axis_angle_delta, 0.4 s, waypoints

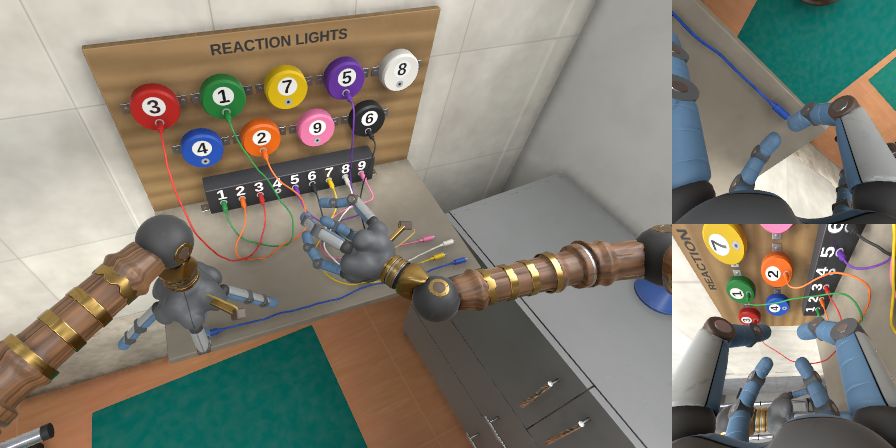R 687 12 181, 87 49 -6, -38 59 -71, 55, tips 0 -37 179, 38 0 179, 0 37 179, -37 0 179. L 602 283 43, 1 0 -100, -100 0 -1, 19, tips 0 20 163, 144 0 159, 0 -19 163, -145 0 158. Base. Camera 169 184 821, 60 -24 -77, -33 -94 4

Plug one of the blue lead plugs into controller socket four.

right position: -6.4 6.2 4.8; rotation: -0.37 0.41 0.83 26.5; gripper: 5.6; thumb: 0.0 0.0 0.0; index: 0.0 0.0 0.0; middle: 0.0 0.0 0.0; ring: 0.0 0.0 0.0
left position: 0.0 0.0 0.0; gripper: 1.9; thumb: 0.0 0.0 0.0; index: 0.3 0.0 -0.2; middle: 0.0 0.0 -0.1; ring: 0.0 0.0 0.0
base: 0.0 0.0 0.0
